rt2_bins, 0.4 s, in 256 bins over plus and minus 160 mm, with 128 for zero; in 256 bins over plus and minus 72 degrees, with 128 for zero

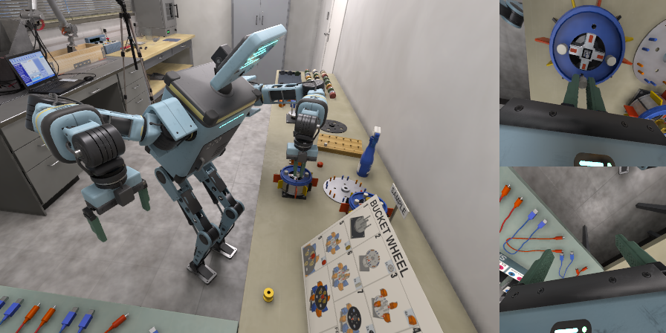R 274 -577 240, 0 0 -100, 0 100 0, 110. L 486 13 122, 1 0 -100, 90 44 0, 14. Base. Camera 753 -789 708, -43 70 -57, 84 54 3

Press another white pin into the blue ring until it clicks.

0 128 128 128 128 128 128 0 127 128 124 128 128 128 255 128 128 128
